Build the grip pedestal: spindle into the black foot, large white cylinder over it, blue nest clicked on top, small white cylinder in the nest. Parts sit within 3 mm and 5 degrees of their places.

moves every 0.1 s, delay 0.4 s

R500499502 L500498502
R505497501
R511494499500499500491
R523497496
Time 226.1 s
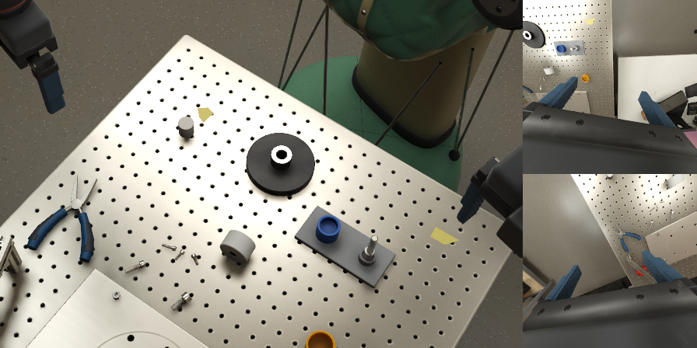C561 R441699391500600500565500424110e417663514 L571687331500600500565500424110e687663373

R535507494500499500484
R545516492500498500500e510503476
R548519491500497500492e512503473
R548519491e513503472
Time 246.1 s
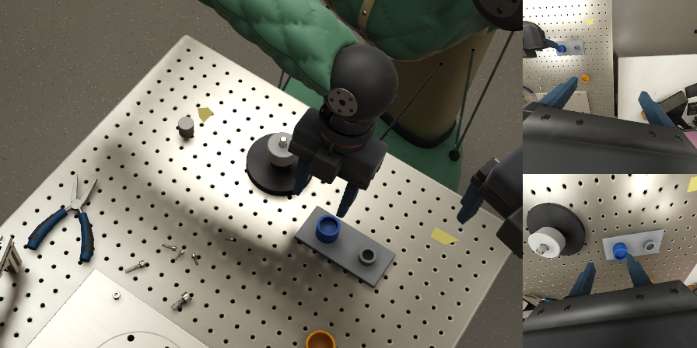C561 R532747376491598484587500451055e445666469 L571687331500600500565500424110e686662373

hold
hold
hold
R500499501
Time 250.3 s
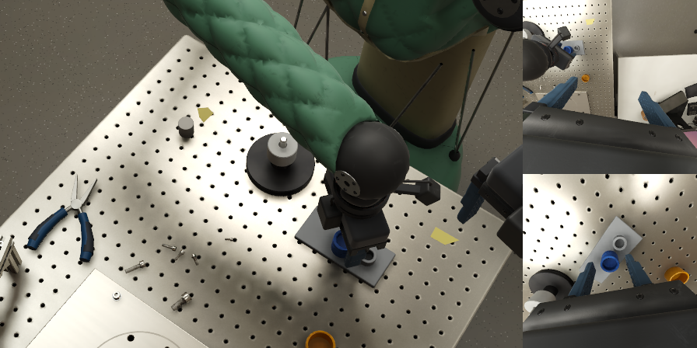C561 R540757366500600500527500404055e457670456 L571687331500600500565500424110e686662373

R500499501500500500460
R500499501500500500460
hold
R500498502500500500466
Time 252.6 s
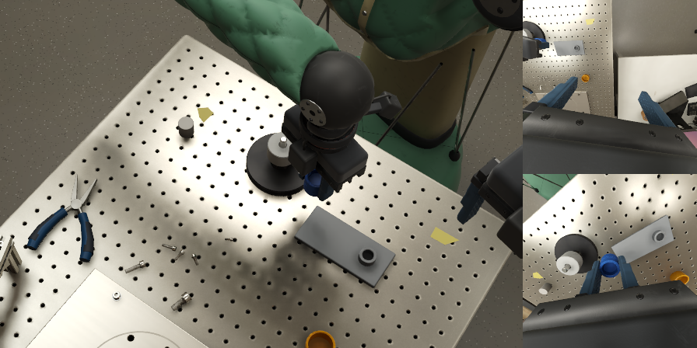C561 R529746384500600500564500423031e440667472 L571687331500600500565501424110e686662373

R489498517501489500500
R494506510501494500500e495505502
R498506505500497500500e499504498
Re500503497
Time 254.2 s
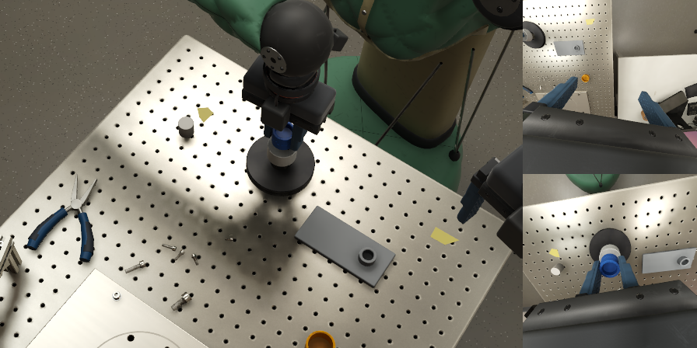C561 R519745399500600500587500451031e428671485 L571687331500600500565500424110e686662373

R500503502
R500498502
R500494502
R500491502500500500500
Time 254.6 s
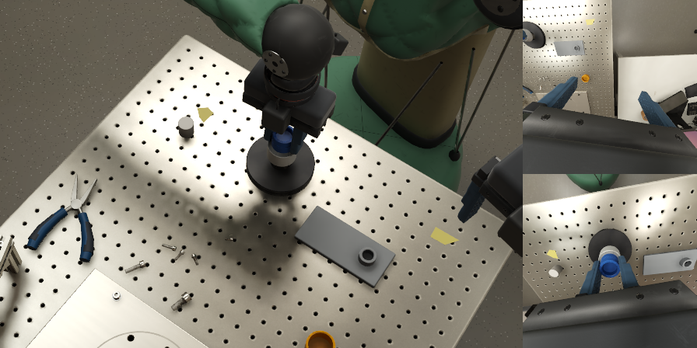C561 R519746399500600499587500451031e428672484 L571687331500600500565500424110e686662373

hold
R500495502
hold
hold
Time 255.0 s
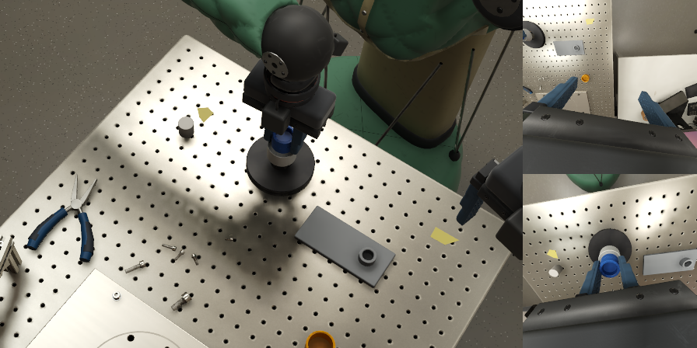C561 R519746399500600500587500451031e428672484 L571688331500600500565500424110e686662373

hold
R500502502
R500506502
R500505502
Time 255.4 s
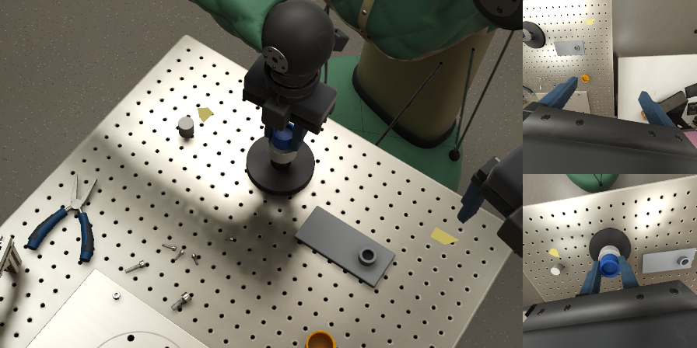C561 R519744399500600500587500451031e428671485 L571687331500600500565500424110e686662373

R500502502500500500521
hold
hold
hold
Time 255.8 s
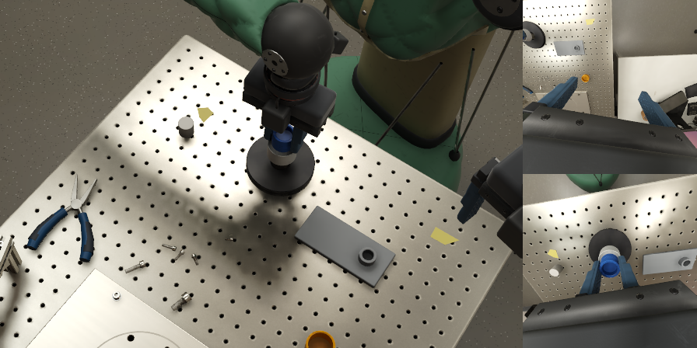C561 R519746399500600500587500451031e427672484 L571687331500600500565500424110e686662373

R500497501
R500488501e503496499
R498478502e503491503
R488468506
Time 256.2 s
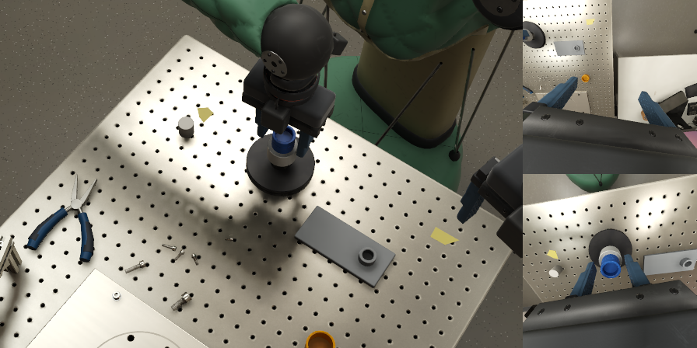C561 R519746399500600500587500451052e427672484 L571687331500600500565500424110e686662373

R476468510500500500497
R463485514
R454506518500500500496e475512530
R450520518
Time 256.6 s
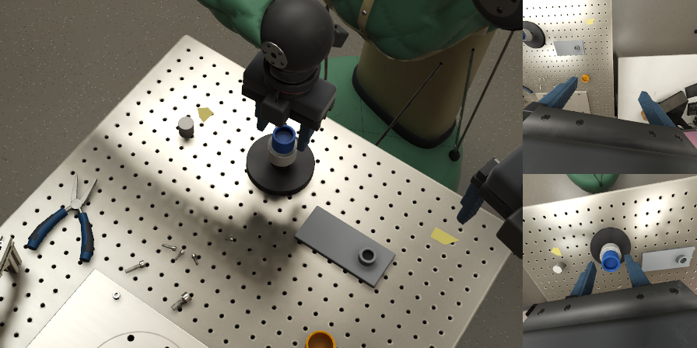C561 R518741399500600500587500451052e428670486 L571687331500600500565500424110e686662373

R452522518
R456528516500501501500
R465531514e482522519
R478529509e489518509
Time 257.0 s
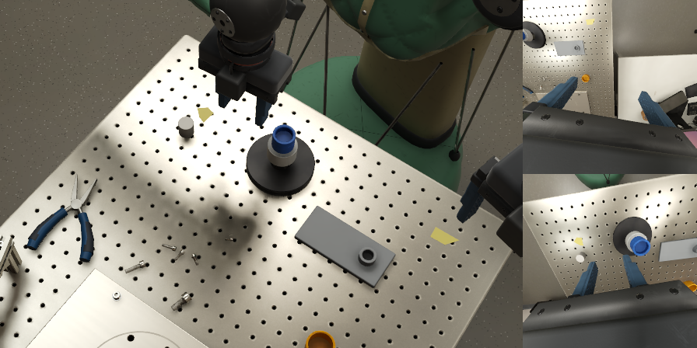C561 R502738406500600500587500451046e420670498 L571687331500600500565500424110e686662373

R489523505e494514501
R497512502500500500500
hold
R500499502
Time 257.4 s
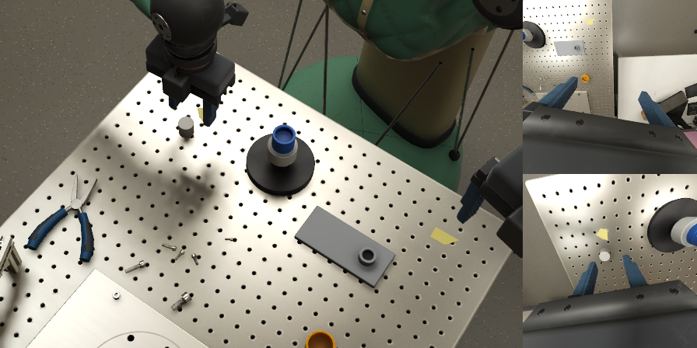C561 R486750412500600500587500450046e411678511 L571687331500600500565500424110e687663373

hold
R500499502
R501504501
R501509501
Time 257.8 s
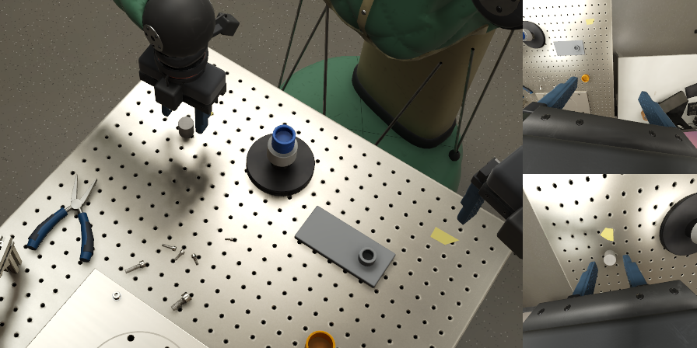C561 R484755413500600500587500450046e409682513 L571687331500600500565501424110e687663372

R500511501
R500510502
R500506502
hold
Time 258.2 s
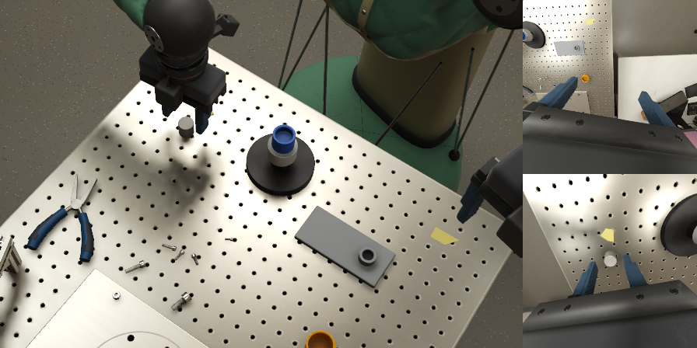C561 R484756413500600500587500450046e409682513 L571687331500600500565500424110e686663372

hold
R501498501500500500460
R500498501500500500460
R500499501500500500460
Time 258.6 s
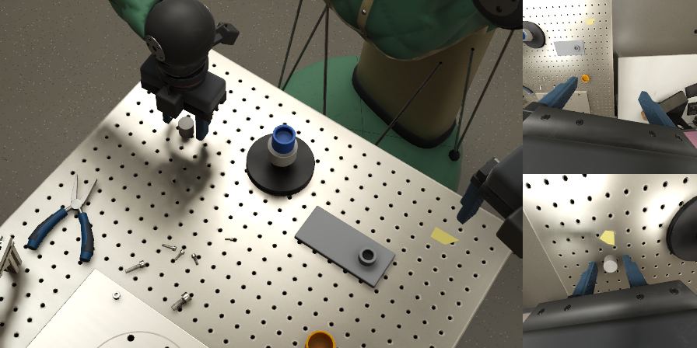C561 R484760413500600500587500450046e408684512 L571687331500600500565500424110e686663373

R500499502500500500473
hold
hold
R500499501
hold
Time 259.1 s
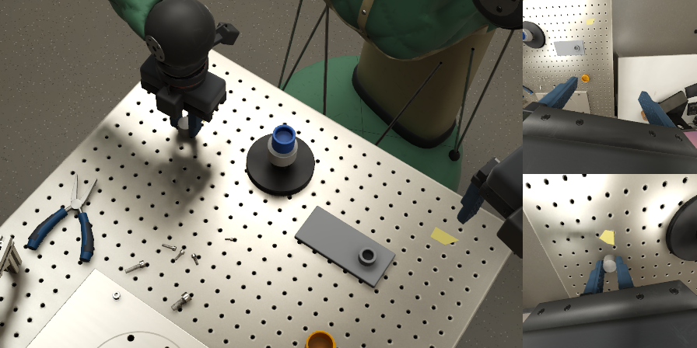C561 R484760413500600500587500450021e408684512 L571687331500600500565500424110e686663372

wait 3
R501490501
R503480500
R511469497e509485492
R522465494e515481483
R534467490e520481474
R541473487e523484467
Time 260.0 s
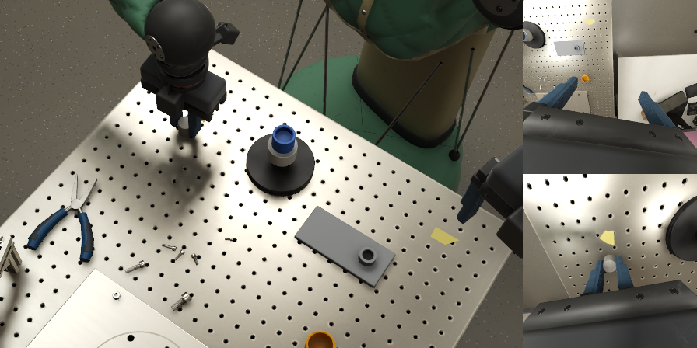C561 R484759413500600500587500450021e408684512 L571687331500600500565500424110e686663372

R544475485e525485465
R544475486e527486465
R543477488e527488467
R540479488e526489469
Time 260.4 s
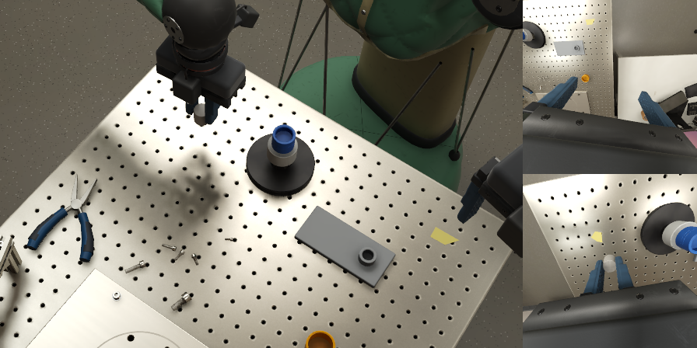C561 R493746410500600500587500450021e413676507 L571687331500600500565500424110e687663373

R530491491e519496475
R516502495e510503483
R507505499
hold
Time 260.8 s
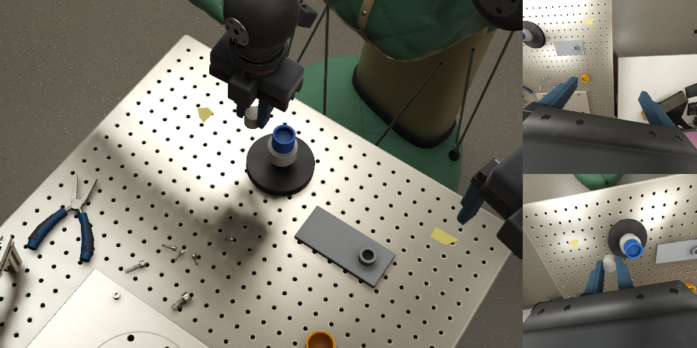C561 R510737403499600500587501450021e424669493 L571687331500600500565500424110e686662373

hold
hold
R501502501
R501505501501500499500
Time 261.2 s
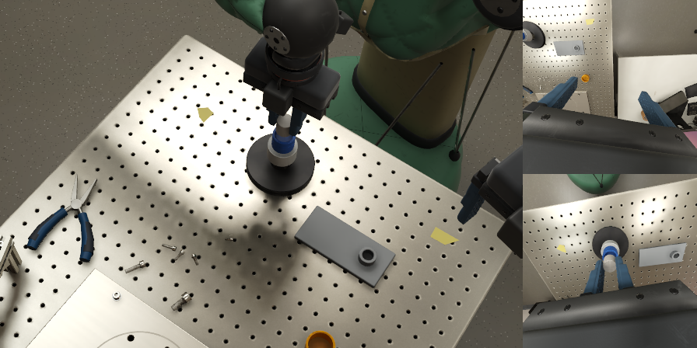C561 R519736399500600500587500450021e429667487 L571687331500600500565500424110e686662373

R501506501
R500506502
R500506502
R500506502
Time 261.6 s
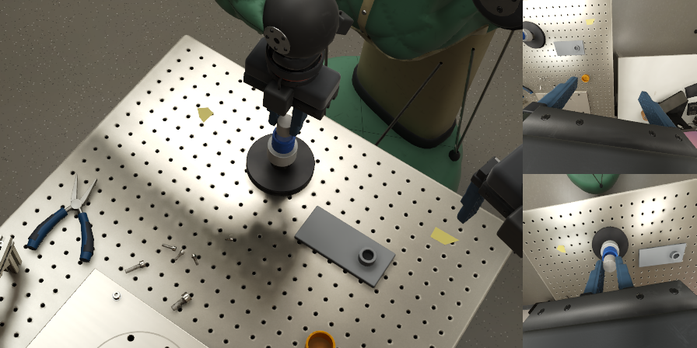C561 R519736399500600500587500450021e429667486 L571687331500600500565500424110e686662373

hold
hold
hold
R500499501500500500522
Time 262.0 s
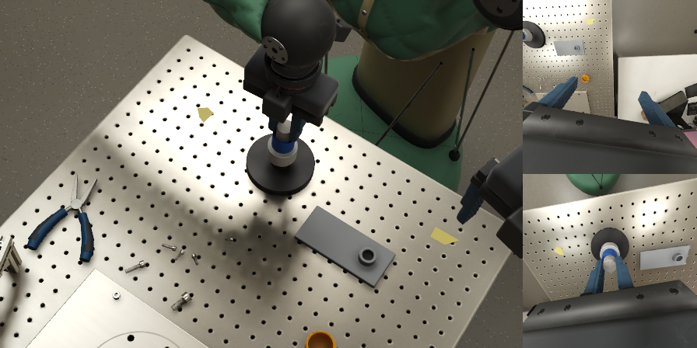C561 R519739399501600501587500450021e428669485 L571687331500600500565500424110e686662373

hold
hold
hold
R500497502499500500511
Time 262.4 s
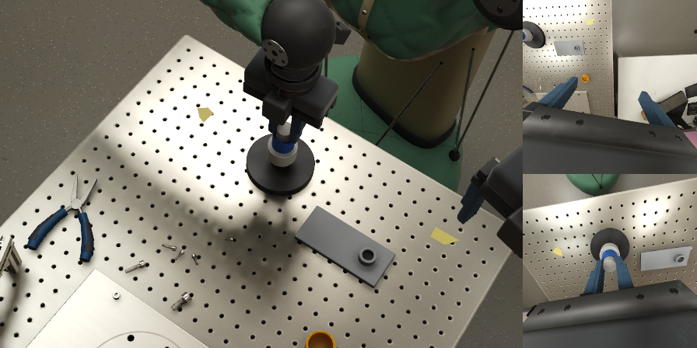C561 R519740399501600501587500450021e428670485 L571687331500600500565500424110e686662373

R500489502
R500479501500500500523
R501465501e507486502
R500455502500500500525e508481505
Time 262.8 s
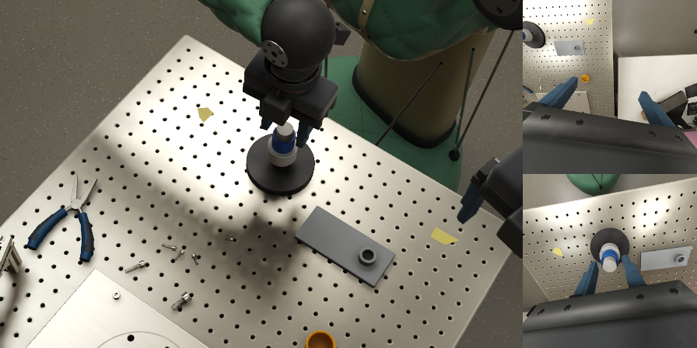C561 R519741399501600501587500450053e428670485 L571687331500600500565500424110e686662373

R500448502e508480506
R500451502500500500512e508484504
R500461501
R500474501
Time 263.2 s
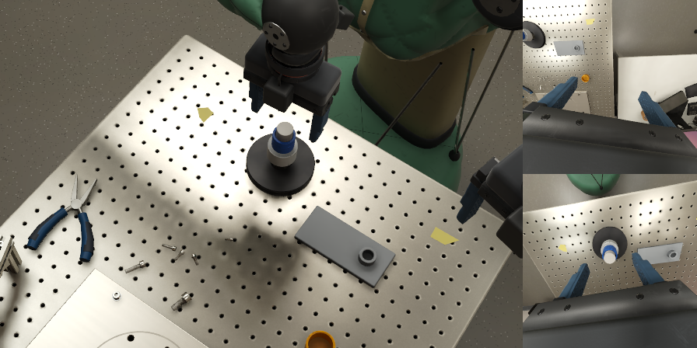C561 R519730399501600501587500450088e429666487 L571687331500600500565500424110e686662373

R500486501
hold
R500499502
hold
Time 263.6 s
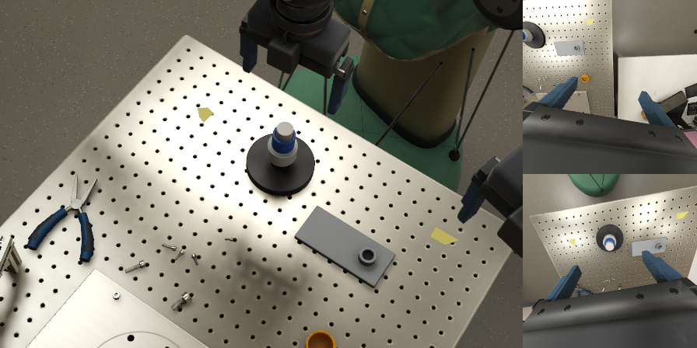C561 R519713399501600501587500450110e432658490 L571687331500600500565500424110e686662373

hold
hold
hold
hold
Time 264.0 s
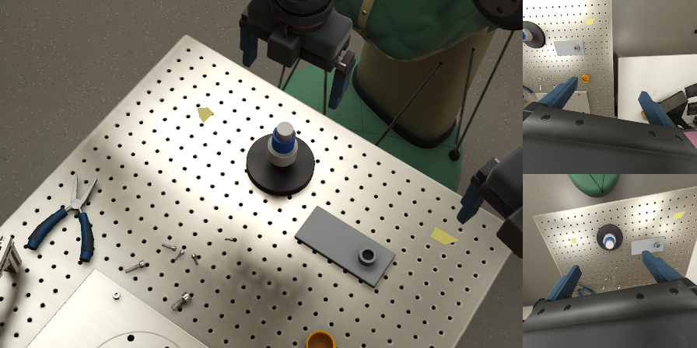C561 R519710399501600501587500450110e432657491 L571687331500600500565500424110e686662373

hold
hold
hold
hold
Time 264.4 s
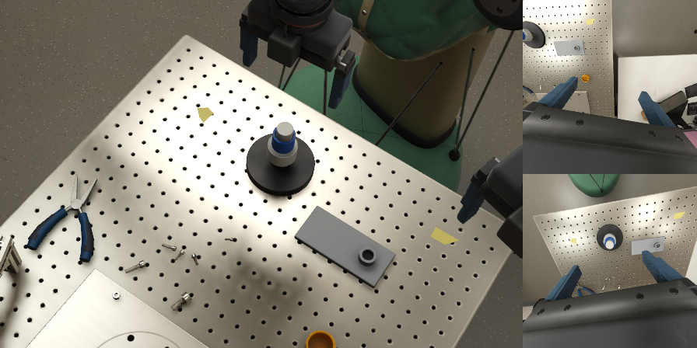C561 R519710399501600501587500450110e432657491 L571687331500600500565500424110e686662373

done
